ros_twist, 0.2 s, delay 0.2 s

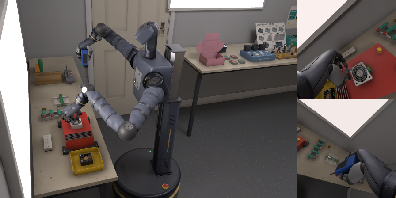R 421 -224 323, 4 -3 -100, 99 -10 5, 35, tips 17 17 124, 21 67 126, 4 67 125, -12 54 120, -28 60 109. L 542 184 120, -4 -4 -100, -100 -6 4, 0, tips 18 -35 106, 19 -54 108, 7 -43 68, -10 -41 60, -22 -40 55. Camera 574 1500 1041, -29 -81 -51, -95 30 7

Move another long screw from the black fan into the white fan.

right_twist: {linear: {x: 0.000, y: 0.000, z: 0.000}, angular: {x: 0.00, y: 0.00, z: 0.00}}
right_gripper: {position: 0.020}
right_thumb: {thumb_x: 0.000, thumb_y: 0.000, thumb_z: 0.000}
right_index: {index_x: 0.000, index_y: 0.000, index_z: 0.000}
right_middle: {middle_x: 0.000, middle_y: 0.000, middle_z: 0.000}
right_ring: {ring_x: 0.000, ring_y: 0.000, ring_z: 0.000}
right_little: {little_x: 0.000, little_y: 0.000, little_z: 0.000}
left_twist: {linear: {x: -0.001, y: 0.000, z: -0.016}, angular: {x: 0.01, y: 0.02, z: 0.02}}
left_gripper: {position: 0.000}
left_thumb: {thumb_x: 0.000, thumb_y: 0.000, thumb_z: 0.000}
left_index: {index_x: 0.000, index_y: 0.000, index_z: 0.000}
left_middle: {middle_x: 0.000, middle_y: 0.000, middle_z: 0.000}
left_ring: {ring_x: 0.000, ring_y: 0.000, ring_z: 0.000}
left_little: {little_x: 0.000, little_y: 0.000, little_z: 0.000}
